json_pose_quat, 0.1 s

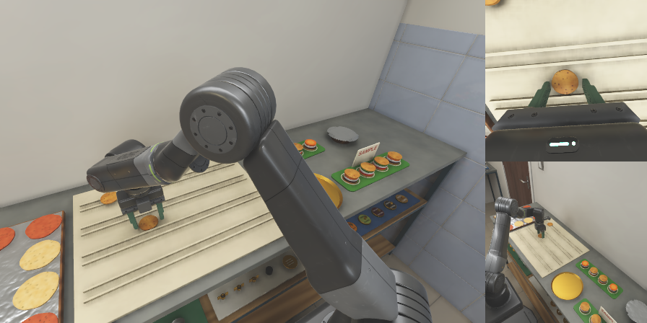R 578 313 28, 0 0 -100, 0 -100 0, 63. Base. Camera 44 319 601, 69 -41 -60, -49 -87 3
{"arm": {"position": [0.578, 0.313, 0.028], "rotation": [0.001, 1.000, 0.000, 0.001], "gripper": 0.063}, "base": [0.000, 0.000, 0.000]}

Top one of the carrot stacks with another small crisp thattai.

{"arm": {"position": [0.579, 0.313, 0.024], "rotation": [0.001, 1.000, 0.000, 0.002], "gripper": 0.060}}
